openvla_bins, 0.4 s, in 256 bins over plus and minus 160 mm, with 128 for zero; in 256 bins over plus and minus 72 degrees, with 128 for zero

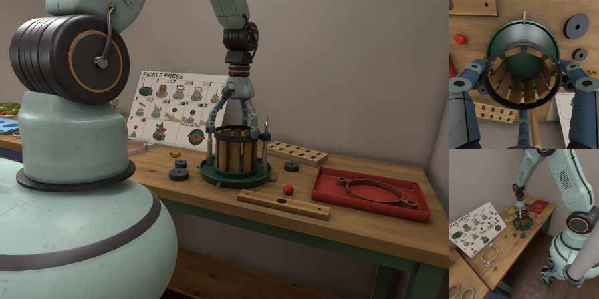R 35 -62 869, -3 95 32, -62 -27 74, 130, tips 0 -77 147, 63 35 147, -62 34 148. Base. Camera 366, 2 -95 -32

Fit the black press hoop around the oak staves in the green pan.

128 145 134 129 129 128 207 128 128 128 128 128 128 128 128 128 128 128 128
